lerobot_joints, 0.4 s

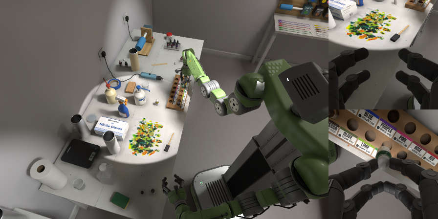R joints 83 31 33 38 134 129 136, 145 -750 156, 0 2 -100, 7 -100 -2, 10, tips 18 -12 146, 18 14 146, -18 5 142, -18 -5 142. L joints -2 -18 60 54 98 -111 42, 476 -41 184, 0 -88 -47, -100 0 0, 41, tips 19 28 146, 18 -28 147, -18 -28 147, -18 28 147. Torso joints 741. Base. Camera 611 261 1328, -16 -55 -82, -96 27 1
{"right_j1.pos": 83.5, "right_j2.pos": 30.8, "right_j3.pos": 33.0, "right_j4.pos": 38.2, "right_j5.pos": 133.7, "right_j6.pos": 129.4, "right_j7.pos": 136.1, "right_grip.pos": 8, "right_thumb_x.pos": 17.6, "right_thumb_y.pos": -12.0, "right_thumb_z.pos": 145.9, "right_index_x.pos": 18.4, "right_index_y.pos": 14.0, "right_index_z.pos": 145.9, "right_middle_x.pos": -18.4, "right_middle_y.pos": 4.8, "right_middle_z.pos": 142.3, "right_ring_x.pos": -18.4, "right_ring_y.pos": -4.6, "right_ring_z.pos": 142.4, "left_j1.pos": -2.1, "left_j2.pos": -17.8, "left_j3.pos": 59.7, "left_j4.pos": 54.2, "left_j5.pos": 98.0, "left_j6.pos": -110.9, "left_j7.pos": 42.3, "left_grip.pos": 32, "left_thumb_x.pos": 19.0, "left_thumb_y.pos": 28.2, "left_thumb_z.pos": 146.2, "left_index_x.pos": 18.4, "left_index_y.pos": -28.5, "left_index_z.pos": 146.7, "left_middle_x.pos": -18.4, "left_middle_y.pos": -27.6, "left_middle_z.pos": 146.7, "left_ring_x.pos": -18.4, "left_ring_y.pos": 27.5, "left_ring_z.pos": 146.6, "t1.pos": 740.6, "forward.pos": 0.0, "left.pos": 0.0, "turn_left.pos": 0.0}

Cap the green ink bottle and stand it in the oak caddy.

{"right_j1.pos": 84.3, "right_j2.pos": 31.6, "right_j3.pos": 31.7, "right_j4.pos": 38.6, "right_j5.pos": 134.5, "right_j6.pos": 127.6, "right_j7.pos": 137.1, "right_grip.pos": 0, "right_thumb_x.pos": 18.0, "right_thumb_y.pos": 17.4, "right_thumb_z.pos": 127.6, "right_index_x.pos": 18.4, "right_index_y.pos": -29.9, "right_index_z.pos": 115.9, "right_middle_x.pos": -18.4, "right_middle_y.pos": -25.8, "right_middle_z.pos": 120.3, "right_ring_x.pos": -18.4, "right_ring_y.pos": 26.1, "right_ring_z.pos": 120.4, "left_j1.pos": -2.1, "left_j2.pos": -17.7, "left_j3.pos": 59.7, "left_j4.pos": 54.2, "left_j5.pos": 97.9, "left_j6.pos": -110.9, "left_j7.pos": 42.3, "left_grip.pos": 32, "left_thumb_x.pos": 18.5, "left_thumb_y.pos": 29.0, "left_thumb_z.pos": 146.2, "left_index_x.pos": 18.4, "left_index_y.pos": -29.0, "left_index_z.pos": 147.5, "left_middle_x.pos": -18.4, "left_middle_y.pos": -28.0, "left_middle_z.pos": 146.7, "left_ring_x.pos": -18.4, "left_ring_y.pos": 27.2, "left_ring_z.pos": 146.0, "t1.pos": 740.6, "forward.pos": 0.0, "left.pos": 0.1, "turn_left.pos": 0.0}
